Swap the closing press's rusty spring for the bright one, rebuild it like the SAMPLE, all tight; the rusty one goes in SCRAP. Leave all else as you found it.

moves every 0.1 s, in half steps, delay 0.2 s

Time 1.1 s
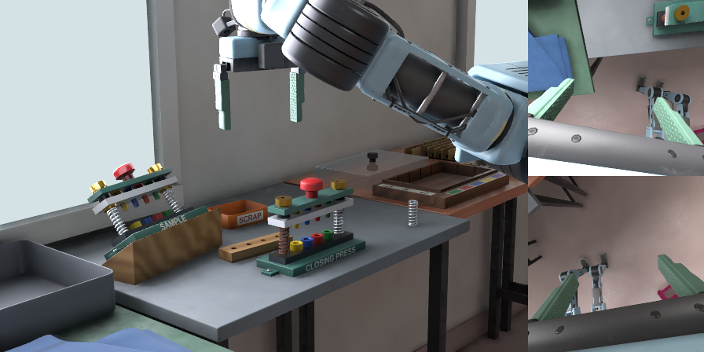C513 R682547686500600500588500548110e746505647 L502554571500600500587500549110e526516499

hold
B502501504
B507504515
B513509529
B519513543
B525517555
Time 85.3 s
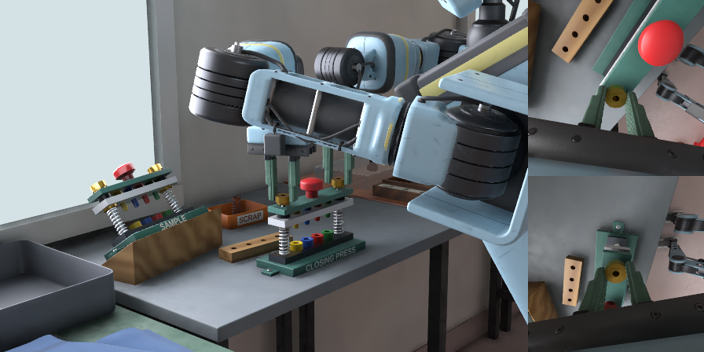C513 R537594646499600500589501455027e597542696 L511595618500600500589500454027e493535542

R500502500497612495500e499492498 L496502499502610500500
R500502500497612497500 L496502499502610500500
R500502500497612497500e500488498 L496502499502612500500e499512498
R500502500497612497500 L496502499502612500500
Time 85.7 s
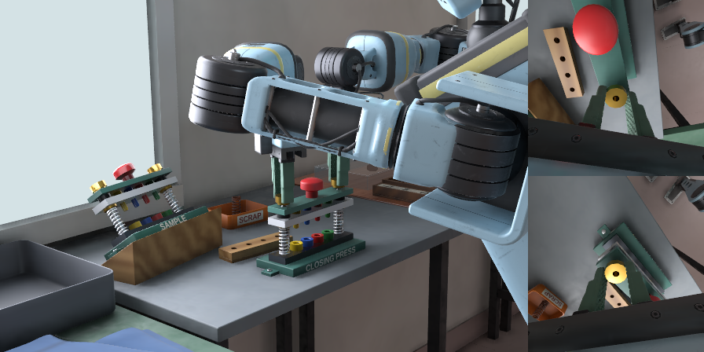C513 R537594646499600500516501401027e597539695 L511596618500600500515500401027e492538542

R500502500497612497500 L496502499504612499500e495512495
R500502500499612498500e502488499 L496502499504610499500
R499502498499612498500 L496502499502610500500
R499502498497610497500 L496502499502612500500e498510500
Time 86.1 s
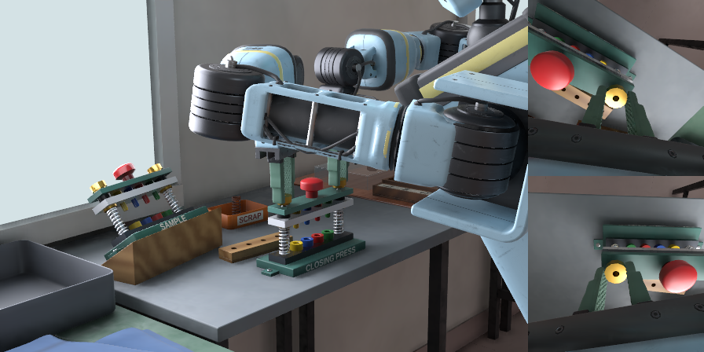C513 R537594646499600500446500416027e597537695 L511596617500600500445500416027e492540542

R499502498497602497500 L496502499502604499500
R499502498499566498500 L496502499502564499500
L496502499502524499500
hold
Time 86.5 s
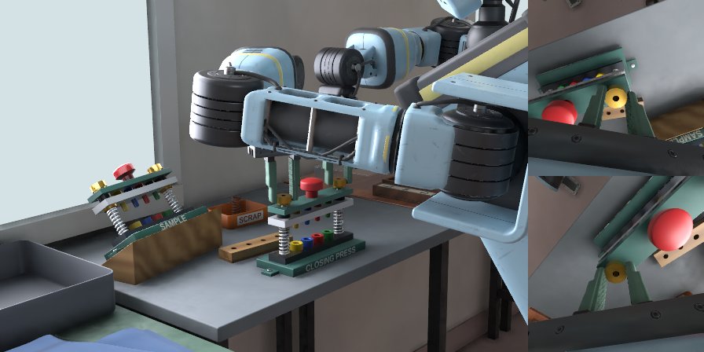C513 R537594646500600500402500480027e597535694 L511596617500600500402500480027e492542542

hold
R498500500500500500500 L498500500500500500500
hold
hold
hold
R500500500500500500500 L500500500500500500500
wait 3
R498500500500498500511 L498500500500498500511
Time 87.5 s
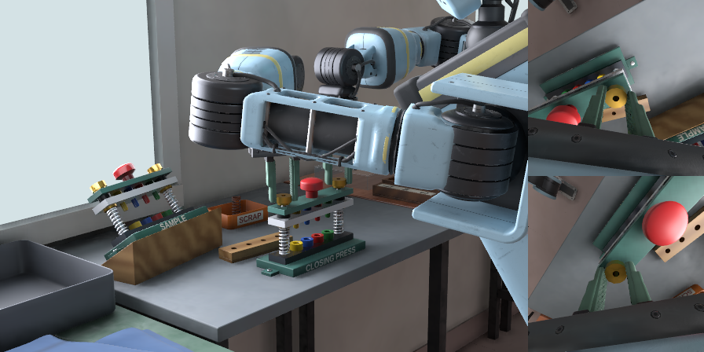C513 R537594646500600500402500482027e598535695 L511596617500600500401500483027e492543542

R498500500500484500500 L498500500500484500500
R500502498500466500500 L498502500500464500500
R500502500500436500500 L498502500500434500500
R500502500500406502500 L500500500500406500500e500490498
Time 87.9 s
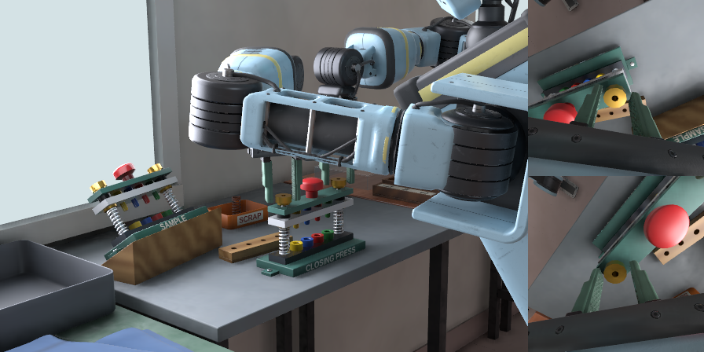C513 R537594646500600500403500474038e597535695 L511596617500600500403500475038e492543542

R500500500500392502500 L500500500498392500500
R500500500501388502500e500510502 L500500502498388500500
R500500500501388502500 L502502500498388500500
R500498500500388502500 L502500500498388500500e502488499
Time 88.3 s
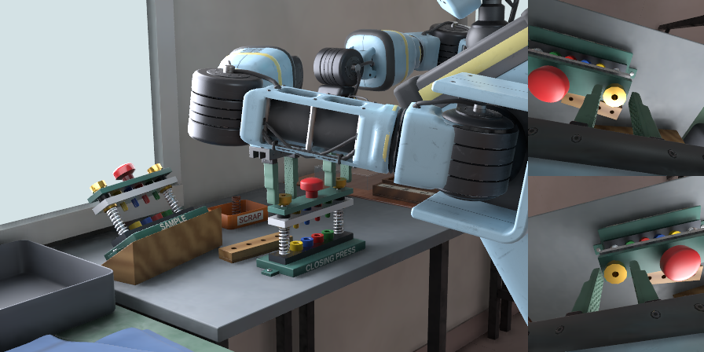C513 R537595646500600500442500418038e597537695 L510596617500600500442500418038e492541542

R500500500500390502500 L500498500498388500500
R500502502501390502500e500506500 L500498500498388501500e501484496
R500502502501388502500 L500500500498390500500
R500500500501388502500 L502500500498390500500
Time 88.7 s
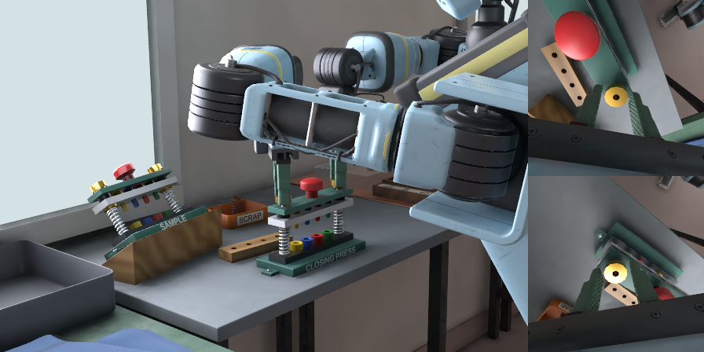C513 R537595646500600500531500405038e597540695 L511596617500600500532500405038e492539542

R502500500500388502500 L500502500498388500500e502486499
R500500500500388502500 L500500500498388501500
R500500500501390502500e496502499 L500498500498388501500
R500500500501388502500 L500500500498388500500e504486501
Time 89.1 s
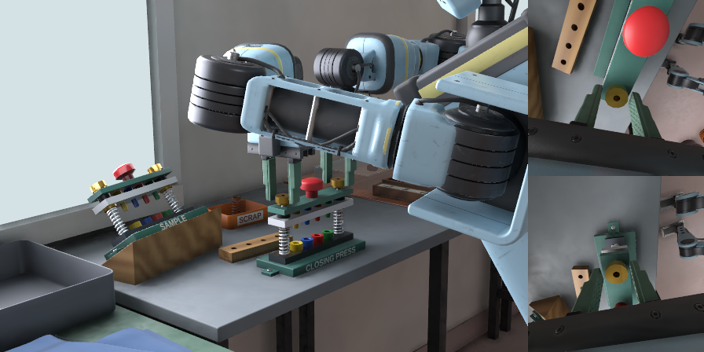C513 R537594646500600499587500451038e597542696 L510596617500600500587500451038e492537542

R500498500501388502500 L500500500500388500500
R500500500500388502500 L501500502500390500500e504482499
R500502500500388500500 L500500500498390500500
R500500500501390502500 L500500500498388500500
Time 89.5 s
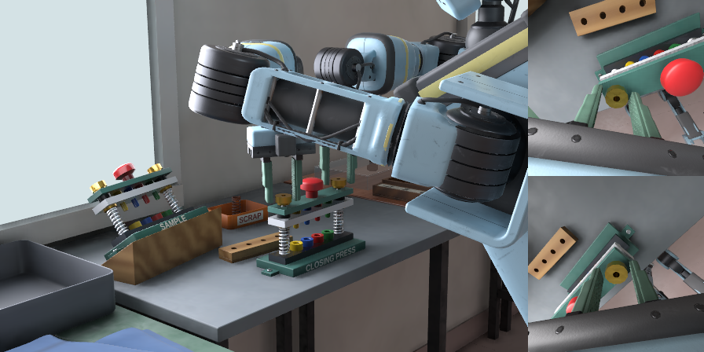C513 R537595646500600499591501541038e597544696 L511596617500600500591500541038e493533542

R500500500501390502500e500504500 L500500500498388500500e506482501
R500500500501388502500 L502500500498388500500
R500500500500388502500 L502498500500388500500
R500502500500396502500 L500500500500396500500e506482499
